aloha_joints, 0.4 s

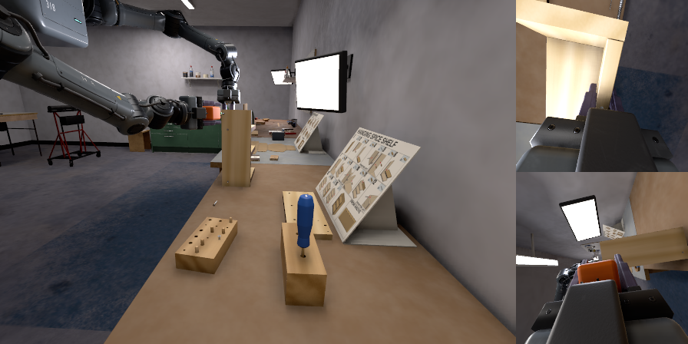R joints 30 43 -83 107 31 -6 129, 491 -17 1177, 74 67 -4, -1 -5 -100, 46. L joints 95 40 -122 79 -55 24 29, 546 266 1138, -7 -29 -96, -97 23 0, 22. Torso joints 685. Base. Camera 487 -873 1227, 16 95 -28, 99 -17 2
[1.661, 0.701, -2.123, 1.372, -0.952, 0.424, 0.498, 0.23, 0.527, 0.746, -1.451, 1.868, 0.549, -0.096, 2.246, 0.49, 0.685, 0.000, 0.000, 0.000]

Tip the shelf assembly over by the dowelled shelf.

[1.660, 0.700, -2.122, 1.370, -0.950, 0.431, 0.495, 0.00, 0.529, 0.739, -1.449, 1.865, 0.547, -0.099, 2.245, 0.38, 0.685, 0.000, 0.000, 0.000]
